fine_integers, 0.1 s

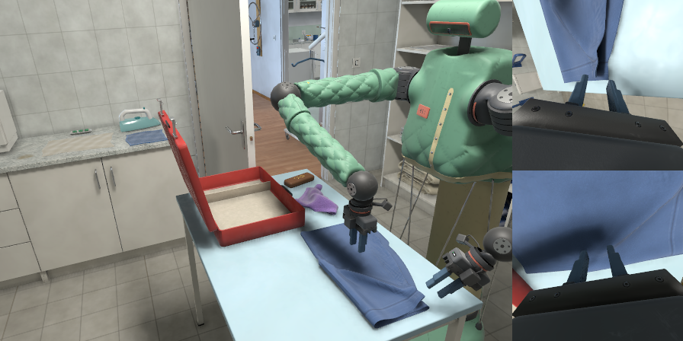R 596 208 102, 0 0 -100, 0 100 0, 34. L 490 431 68, 56 -33 -76, -64 40 -65, 35. Base. Camera 1218 1010 808, -31 -86 -41, -93 36 -4
59648,20812,10166,24,-31410,31,3441,49048,43057,6789,-12967,23207,-8507,3495,0,0,0

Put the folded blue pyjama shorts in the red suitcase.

61053,20523,9974,42,-31418,-25,3641,48332,41774,7830,-12061,24463,-7381,3745,-2,-2,-1
